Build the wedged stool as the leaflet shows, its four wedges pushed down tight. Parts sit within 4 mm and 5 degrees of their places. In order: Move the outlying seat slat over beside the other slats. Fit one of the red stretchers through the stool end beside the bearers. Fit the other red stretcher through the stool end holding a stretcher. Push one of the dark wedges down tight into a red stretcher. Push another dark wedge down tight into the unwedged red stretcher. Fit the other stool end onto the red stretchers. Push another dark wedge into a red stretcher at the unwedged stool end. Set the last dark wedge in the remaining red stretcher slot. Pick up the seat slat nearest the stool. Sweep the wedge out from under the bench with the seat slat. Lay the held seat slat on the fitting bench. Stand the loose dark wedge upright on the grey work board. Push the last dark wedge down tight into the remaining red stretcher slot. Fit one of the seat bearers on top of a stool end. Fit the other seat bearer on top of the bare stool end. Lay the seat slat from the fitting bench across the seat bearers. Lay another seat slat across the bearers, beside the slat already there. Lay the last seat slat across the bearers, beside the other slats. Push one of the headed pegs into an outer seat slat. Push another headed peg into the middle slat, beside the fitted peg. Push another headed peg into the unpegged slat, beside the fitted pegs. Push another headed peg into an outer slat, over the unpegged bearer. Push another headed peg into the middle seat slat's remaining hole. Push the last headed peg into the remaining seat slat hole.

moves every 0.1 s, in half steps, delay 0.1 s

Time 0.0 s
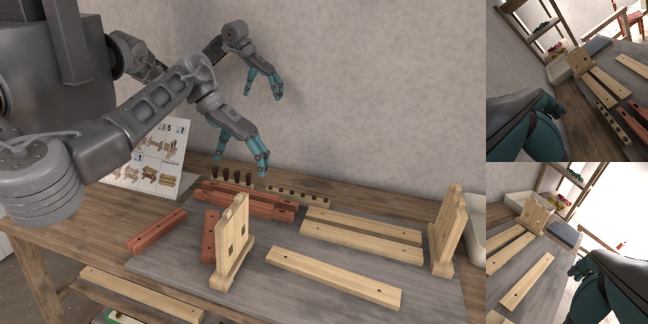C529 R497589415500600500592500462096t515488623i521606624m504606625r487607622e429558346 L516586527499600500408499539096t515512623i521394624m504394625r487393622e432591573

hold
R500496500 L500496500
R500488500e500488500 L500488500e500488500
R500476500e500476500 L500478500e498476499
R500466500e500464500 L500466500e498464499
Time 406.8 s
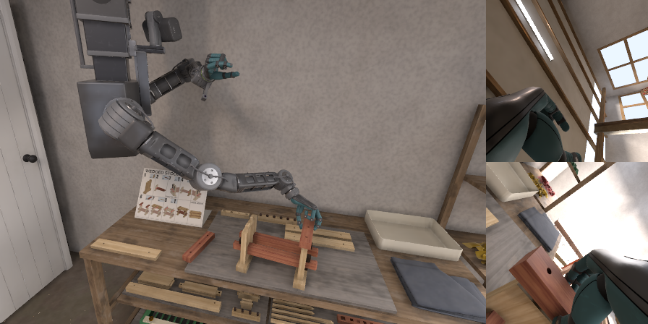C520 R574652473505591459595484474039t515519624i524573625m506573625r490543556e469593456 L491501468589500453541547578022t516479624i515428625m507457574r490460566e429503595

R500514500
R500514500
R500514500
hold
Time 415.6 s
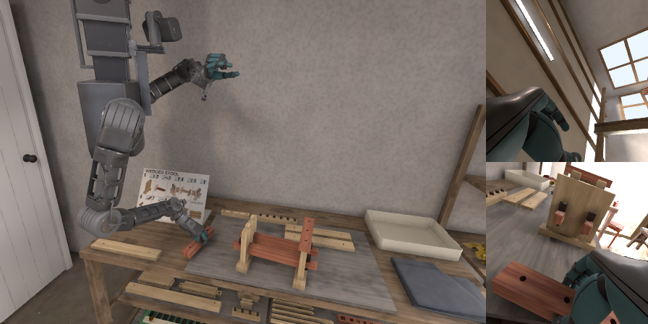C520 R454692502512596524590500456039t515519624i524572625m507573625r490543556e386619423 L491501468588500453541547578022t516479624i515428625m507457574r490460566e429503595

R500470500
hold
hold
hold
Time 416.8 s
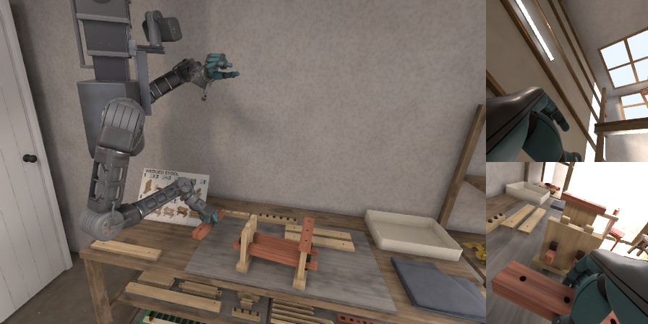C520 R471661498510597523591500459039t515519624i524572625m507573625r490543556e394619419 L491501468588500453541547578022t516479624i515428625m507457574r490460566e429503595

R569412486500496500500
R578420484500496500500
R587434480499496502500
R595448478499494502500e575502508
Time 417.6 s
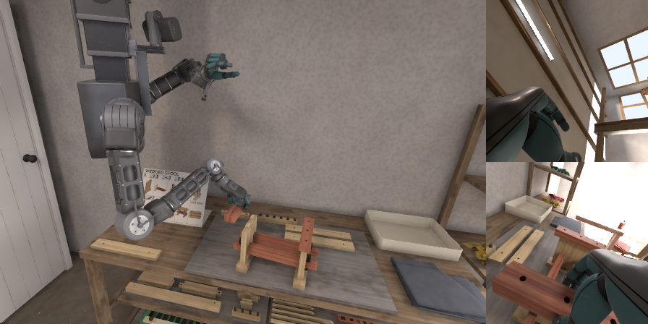C520 R505641491508597523594500466039t515519624i524572625m507573625r490543556e420620422 L491501468589500453541547578022t516479624i515428625m507457574r490460566e429503595

R547526489500498500500e522494499
R518536494
R501528498
hold
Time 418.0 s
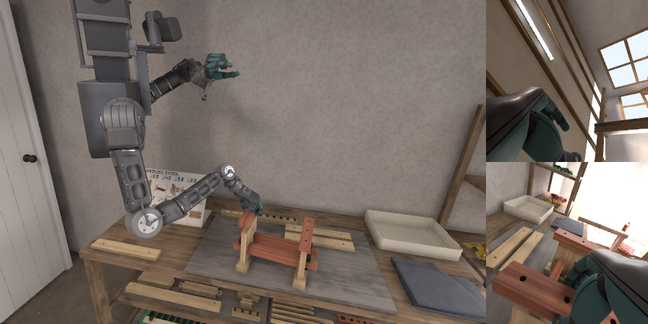C520 R513647489507597523595501468039t515519624i524572625m507573625r490543556e422619422 L491501468589500453541547578022t516479624i515428625m507457574r490460566e429503595

hold
hold
R498506499
R498512499
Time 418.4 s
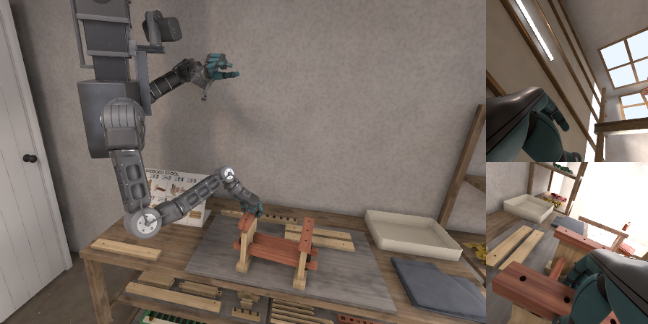C520 R513648489507597523595500468039t515519624i524572625m507573625r490543556e422619422 L491501468588500453541547578022t516479624i515428625m507457574r490460566e429503595

R498516499
R498514499
R498514499
R500514500501500498500
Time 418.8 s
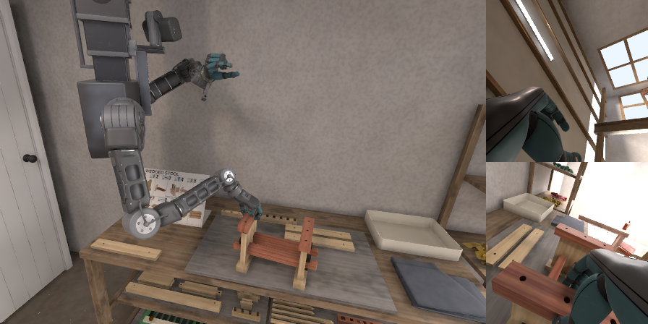C520 R513651489507597523595500468039t515519624i524572625m507573625r490543556e421620422 L491501468588500453541547578022t516479624i515428625m507457574r490460566e429503595

R500514500
R500514500
R500514500
R500512500
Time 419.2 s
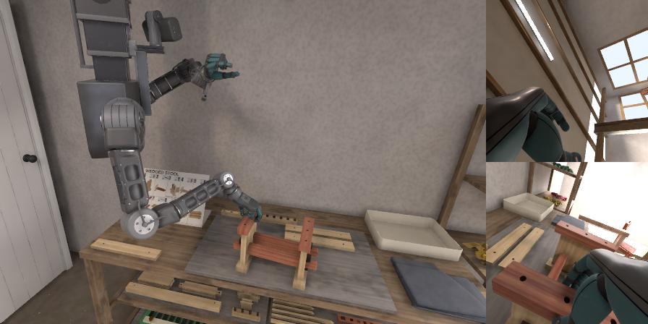C520 R513654489508597523595500468039t515519624i523572625m507573625r490543556e420620422 L491501468588500453541547578022t516479624i515428625m507457574r490460566e429503595

R500508500
hold
hold
Rt500514497i500494499m499493498
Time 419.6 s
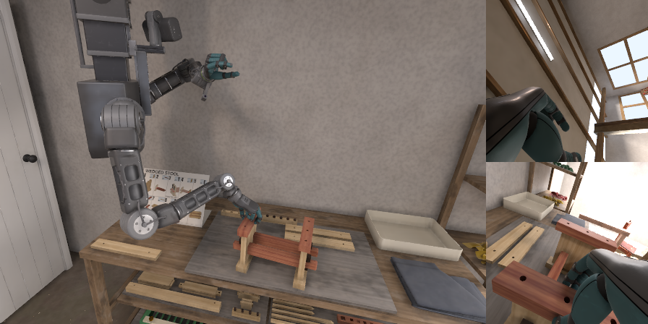C520 R513655488508597523595500468041t515517625i524573625m506573626r490543556e420620422 L491501468588500453541547578022t516479624i515428625m507457574r490460566e429503595

Rt500505500i500498500m500498500
Rt500499500i500501500m500501500
Rt500497500i500503500m500503500
Rt500495500i500505500m500505500
Rt500490500i500511500m500512500r500498504
Rt500493500i500509500m500509500r500497506
Rt500496500r500497507
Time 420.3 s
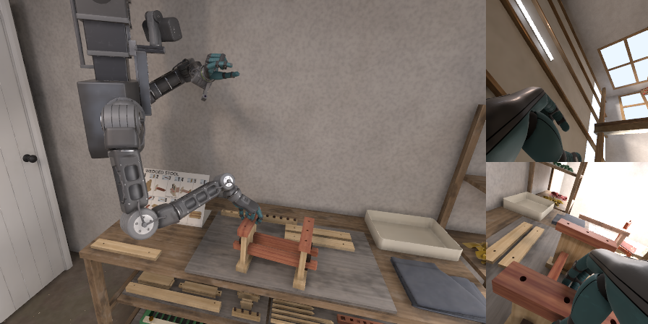C520 R513655489508597523595500468059t515509625i524583626m506583626r490541559e420620422 L491501468588500453541547578022t516479624i515428625m507457574r490460566e429503595

Rr500499506
Rt500501500
R500496500r500501503
R500476500
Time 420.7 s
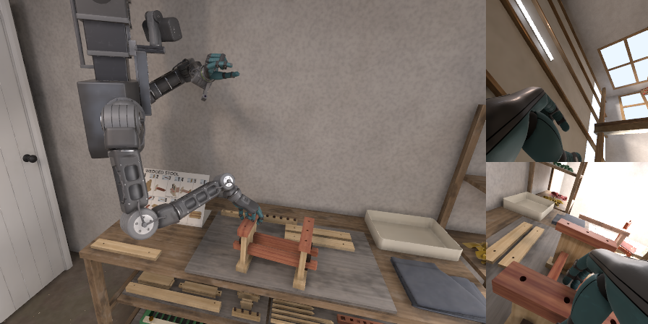C520 R513655489508597523595500468060t515509625i524584625m506585626r490540565e420620422 L491501468588500453541547578022t516479624i515428625m507457574r490460566e429503595

R502450501501502503500t500495500i500505500m500505500r500500501
R502422501
R496408502e527496502
R470426503500494500500
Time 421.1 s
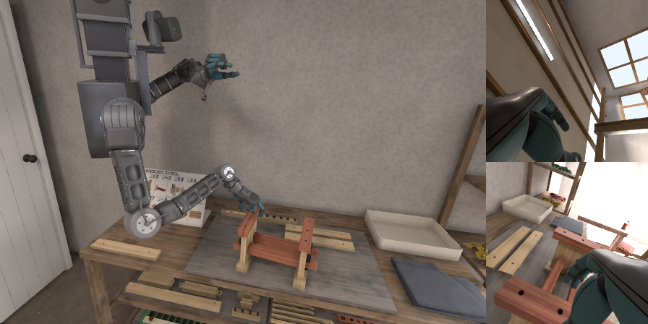C520 R513640489507597524594501467069t515505625i524589625m506589626r490540566e423619423 L491501468588500453541547578022t516479624i515428625m507457574r490460566e429503595

R441458504498486499500
R419496507496474500500
R412518510495466497500
R405534510495464497500
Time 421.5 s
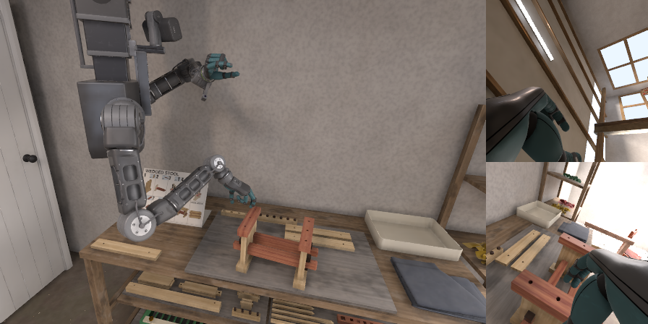C520 R498637490505597522598499483070t515504625i524589625m506589626r490540566e416618415 L491501468588500453541547578022t516479624i515428625m507457574r490460566e429503595

R398542510495464497500e446476432
R398546510497464498500e449470434
R398544510497466498500e452468440
R395544511496466500500e457466448
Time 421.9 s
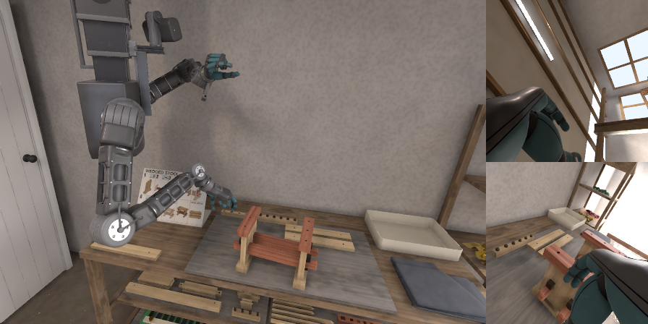C520 R477646492502598520600496508070t515504625i524589625m506589626r490540566e405612401 L491501468588500453541547578022t516479624i515428625m507457574r490460566e429503595

R395546511494466499500e464466452
R398546510495466497500
R398544510497466498500
R396544509497464498500
